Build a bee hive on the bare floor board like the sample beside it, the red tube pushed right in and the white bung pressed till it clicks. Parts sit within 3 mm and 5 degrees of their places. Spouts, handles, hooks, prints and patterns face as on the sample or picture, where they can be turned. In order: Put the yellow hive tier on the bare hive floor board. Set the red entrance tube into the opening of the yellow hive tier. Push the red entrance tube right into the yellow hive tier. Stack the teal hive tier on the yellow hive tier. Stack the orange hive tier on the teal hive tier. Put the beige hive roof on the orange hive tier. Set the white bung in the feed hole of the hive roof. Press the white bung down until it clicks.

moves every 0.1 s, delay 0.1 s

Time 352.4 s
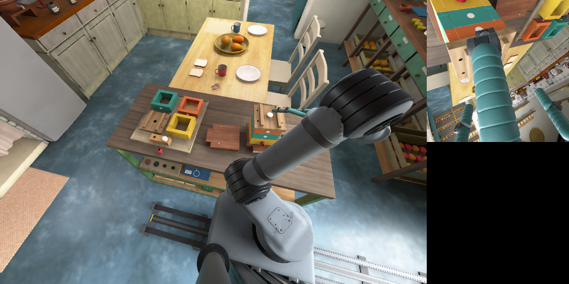C561 R573640360466569564417510445128e556551298 E514560

hold
B500502501
B500508504
B500515507
B500523511
B500531514
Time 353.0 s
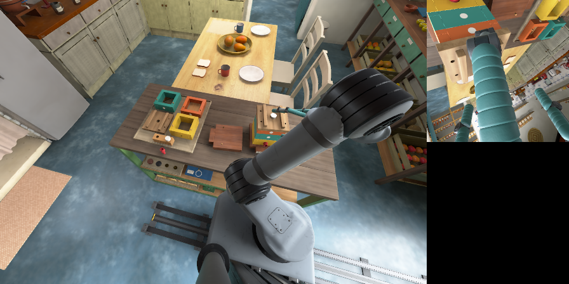C561 R573640360465569564417509445128e555551298 E514560

B501538517
B501544520
B502550523
B504554526
B504558528
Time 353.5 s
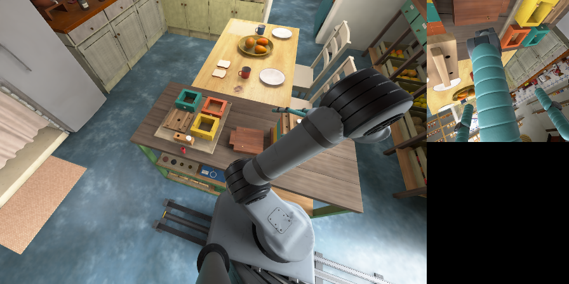C561 R573640360465569564417509445128e559551296 E514560

B505562529
B508565530
B510567532
B511567533
B513567533
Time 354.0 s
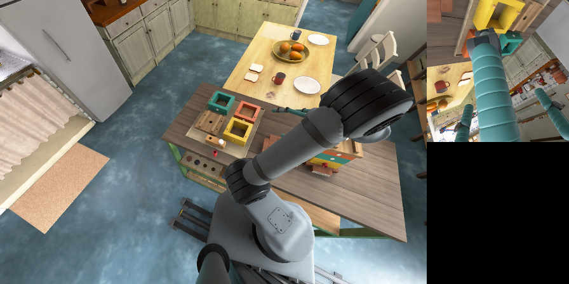C561 R573640360466569563417510445128e556551297 E514560

B515566532
B516564531
B516561531
B517557530
B518553528
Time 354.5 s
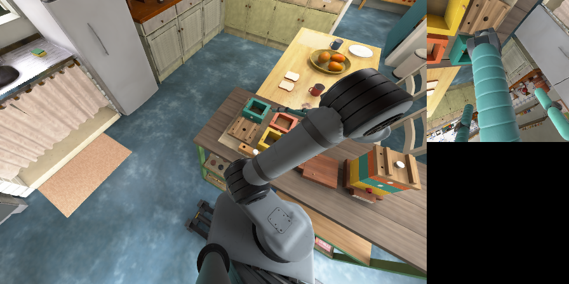C561 R573639360466569564417510445128e556551298 E514560

B517549526
B516544523
B515537520
B514531518
B512526515
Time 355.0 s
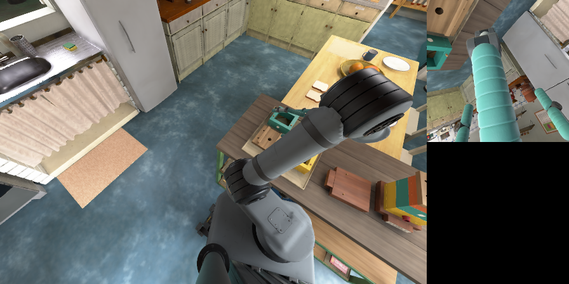C561 R573640360466569563417510445128e557551296 E514560

B508520511
B506514508
B504507504
hold
hold
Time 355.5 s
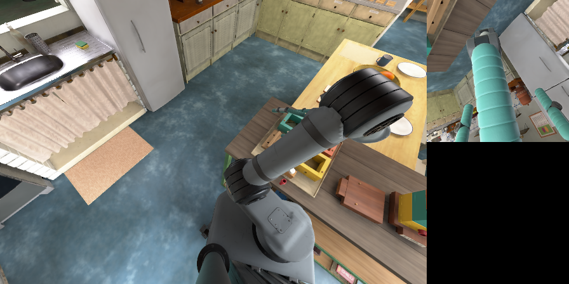C561 R573640360466569563417510445128e556551297 E514560

hold
hold
hold
hold
hold
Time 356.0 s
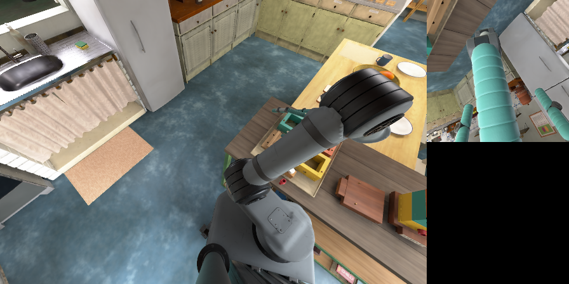C561 R573640360466569564417510445128e556551297 E514560

hold
E494499
E473498
E442495
E408492
E382489
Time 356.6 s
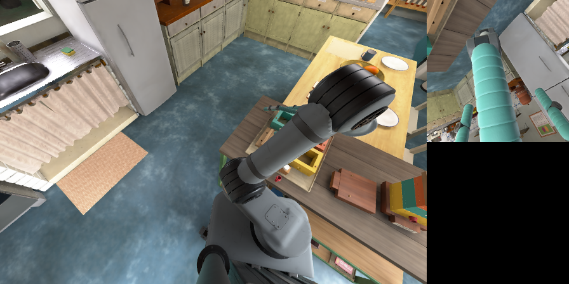C560 R554640370456569558426510433128e546551306 E506559

E368488
E368488
E383490
E410492
E446495
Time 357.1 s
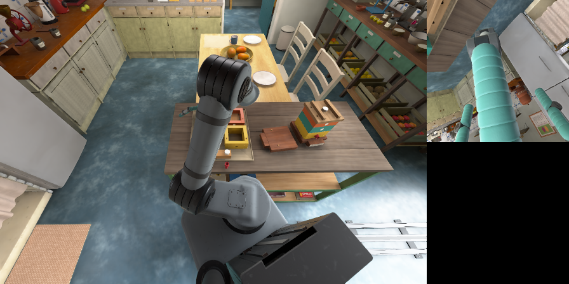C556 R450641375429569515489510401128e486552321 E464555

hold
hold
hold
hold
hold
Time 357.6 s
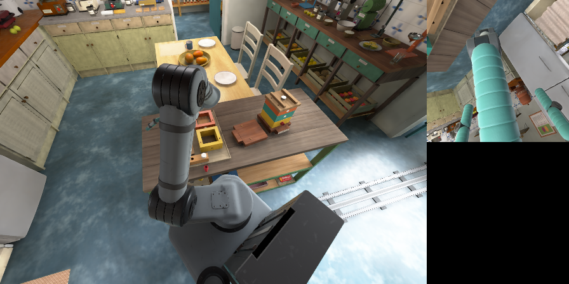C556 R437641370428569508498510400128e478553320 E459555

hold
R504504503500500500460
R508509505501499499460
R512514509505496497460
R515517511509493495460
R515516510512491493460
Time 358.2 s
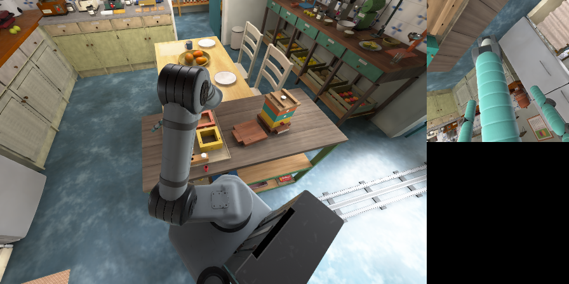C556 R442647373431571509504517401105e480555324 E459555

R513514508513489491460
R512513507513488491460
R511513508513489491461
R511513508512489491500
R512513508512488491500
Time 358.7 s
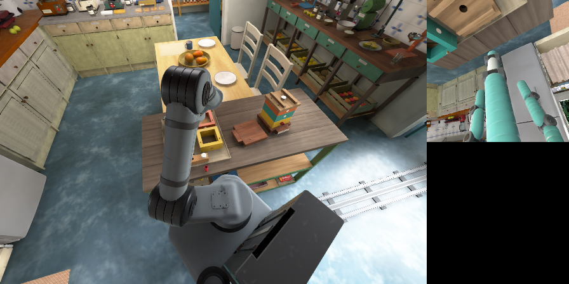C556 R449655378442580514532538413055e480557325 E459555

R512513508512488491500
R512513508511488491500
R512513508510488491500
R512513508510487490500
R512513507510487490500
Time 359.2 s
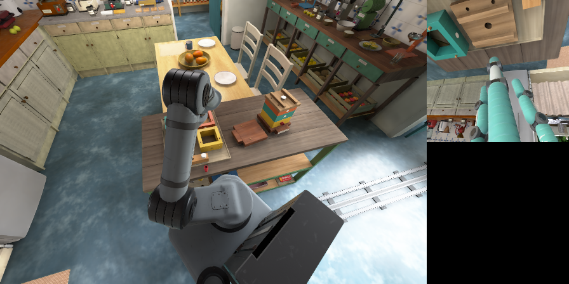C556 R456661382452586517556545431048e480559326 E459555

R511513507510487490500
R512512508510487490500
R512512508509487490500
R512513508508487490500
R512513508508486489500
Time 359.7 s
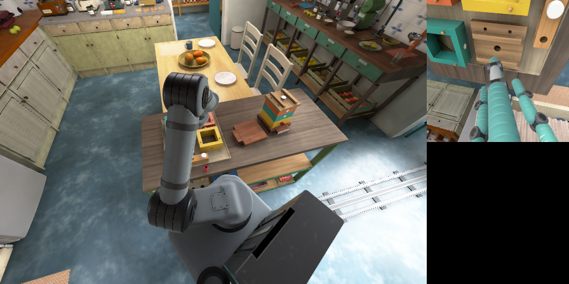C556 R463669387465591522582541459048e479562328 E459555

R511513508508486489500
R512512508507486489500
R512512507507486489500
R512513508507486490500
R512513508506486489500
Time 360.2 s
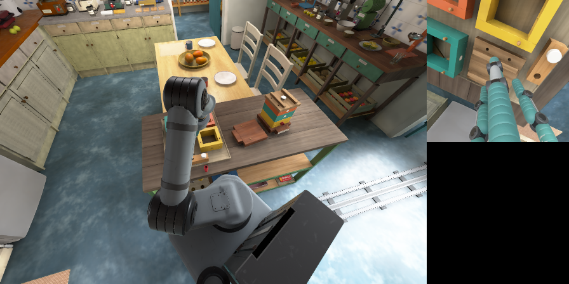C556 R469676391476594526595528486048e479566329 E459555

R512512508506486489500e498509502
R510513508505486489500e497509501
R511513507505486488500
R511515509505486488500
R511517510504487490500
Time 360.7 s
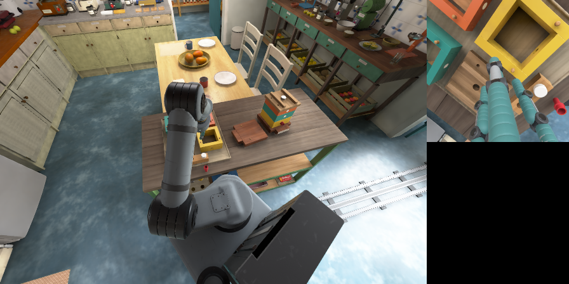C556 R475683395489595530599507515048e477571332 E459555

R508516508502492493500
R505513505501497497500
R502507503
R501502501500500500500
hold
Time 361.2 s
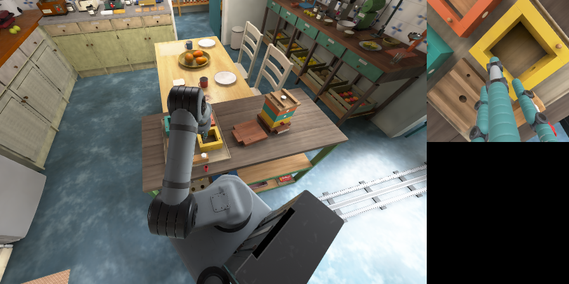C556 R478689398493595531597500523048e477575335 E459555

hold
R499504500
R499509501
R498515504
R497520505
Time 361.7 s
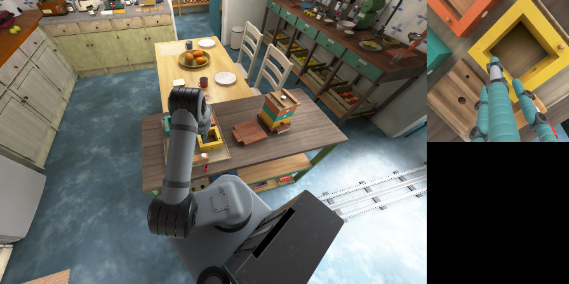C556 R477692399493595531597500523048e477578337 E459555

R497520506
R498518506500499500500
R499514505
R499510503
R499505501
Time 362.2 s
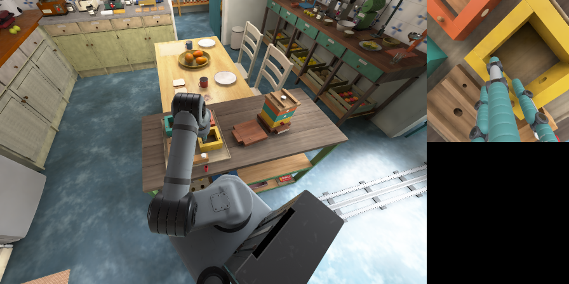C556 R476702401492595531597500523048e477586341 E459555

hold
hold
R501500500500500500460
R501500500500500500460
R500500500500500500460
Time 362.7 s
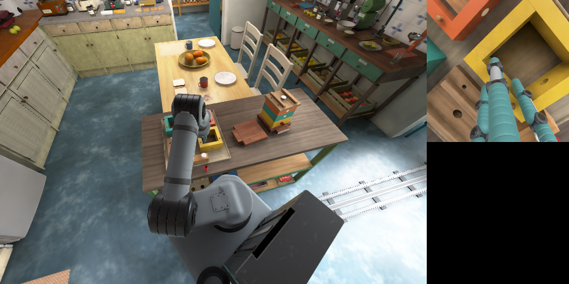C556 R476702401492595531597500524036e477586341 E459555

R500500500500500500460
R500500500
hold
hold
hold
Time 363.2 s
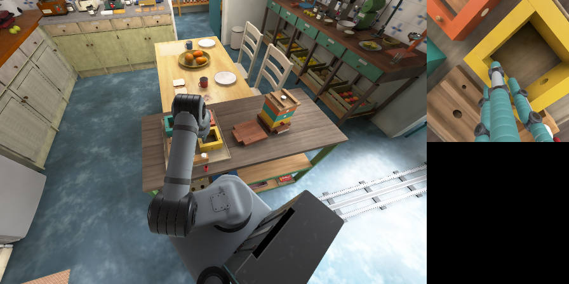C556 R476702401492595531597500523032e477586341 E459555

hold
hold
R500494500
R501486501
R506475504501502499500
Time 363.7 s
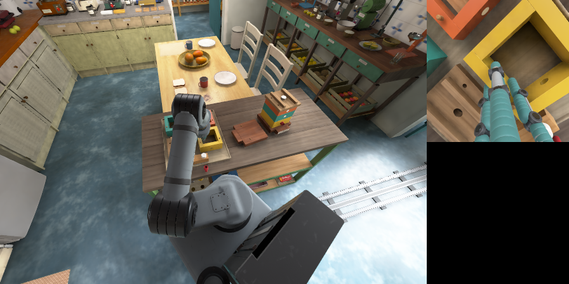C556 R476700401491595530597501523032e477585340 E459555

R511468505501505498500
R518474509500510499500
R525483514500515499500
R530489516500518499500
R530489516501518499500
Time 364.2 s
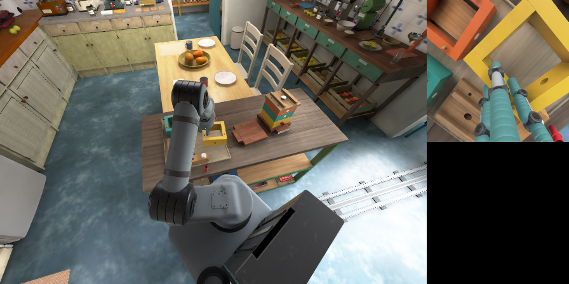C556 R487689407499595531600501501032e480576344 E459555

R530490515501518499500e507498508
R530490516501518499500
R531491515501518499500
R532492515501518498500
R533493515500518498500
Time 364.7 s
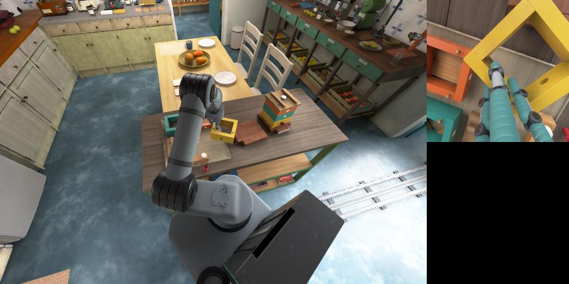C556 R506684416511595529593501462032e485576350 E459555

R533493514500518499500
R534494514501517499500
R534495514501518499500
R534495514500518499500
R535496513500518499500
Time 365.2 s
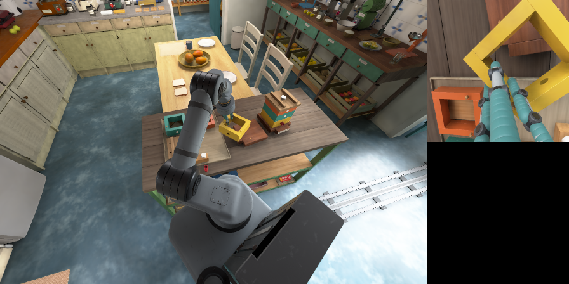C556 R523682423519595524576501435032e492580359 E459555

R536498513500517499500
R536499512500517499500
R536500512500518498500
R536501511500518498500
R536504510500516499500
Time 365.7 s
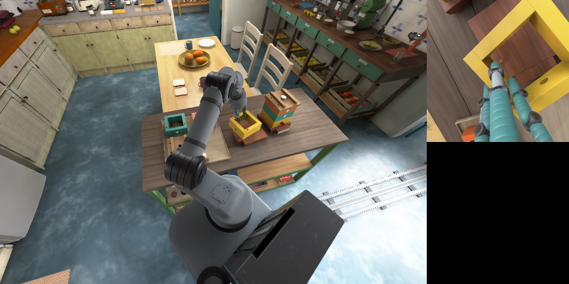C556 R545684431528595515546500411032e502588369 E459555

R534507509500513499500
R524510506500508499500
R510510503
R501504499
hold
